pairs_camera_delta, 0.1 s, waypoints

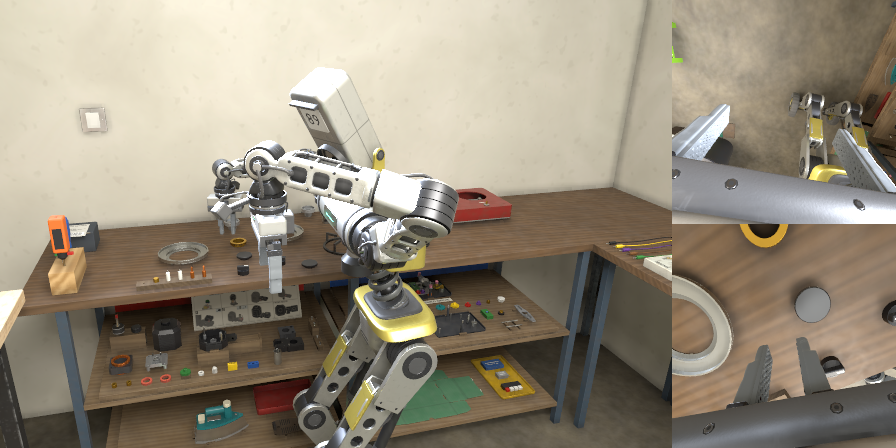R -362 21 1866, 0 93 36, 100 0 -1, 27. L -121 88 1026, -1 94 35, -27 -34 90, 110. Base. Camera 789, 1 -94 -35

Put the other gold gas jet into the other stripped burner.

R: position x=-40 y=+23 z=-34 rotation rx=-0.2 ry=-8.1 rz=-2.6 | L: position x=+1 y=+0 z=+0 | base forward=+0 left=+0 turn_left=+0.0
